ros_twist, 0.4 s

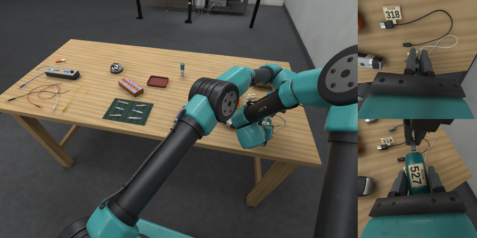R 635 -189 77, 75 -42 -50, -26 -90 36, 47. L 731 -214 90, 13 -4 -99, -24 -97 1, 12. Camera 44 23 718, 63 19 -76, 29 -96 0

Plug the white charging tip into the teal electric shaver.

right_twist: {linear: {x: 0.000, y: 0.000, z: 0.000}, angular: {x: 0.00, y: 0.00, z: 0.00}}
right_gripper: {position: 0.031}
left_twist: {linear: {x: -0.014, y: 0.004, z: 0.005}, angular: {x: -0.14, y: -0.01, z: 0.08}}
left_gripper: {position: 0.000}
